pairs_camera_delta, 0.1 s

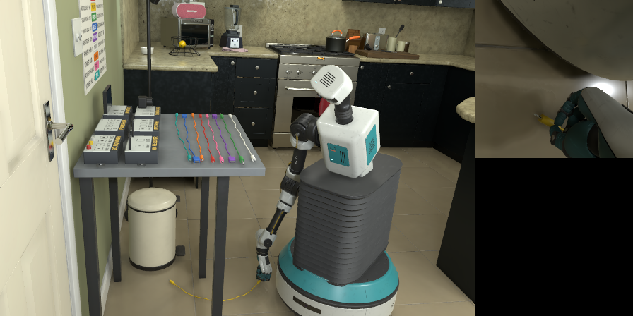R 99 605 2183, -54 74 40, 66 67 -35, 0, tips 14 56 118, 18 66 107, 6 44 74, -10 40 66, -21 39 60. Base. Camera 1338, 6 -94 -34

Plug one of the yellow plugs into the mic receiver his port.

position x=+0 y=+0 z=+0 rotation rx=+0.0 ry=-0.1 rz=+0.1 thumb thumb_x=+1 thumb_y=+4 thumb_z=-2 index index_x=+0 index_y=-1 index_z=-1 middle middle_x=+0 middle_y=-1 middle_z=+0 ring ring_x=+0 ring_y=+0 ring_z=-1 little little_x=+0 little_y=+0 little_z=-1 | base forward=+0 left=+0 turn_left=+0.0
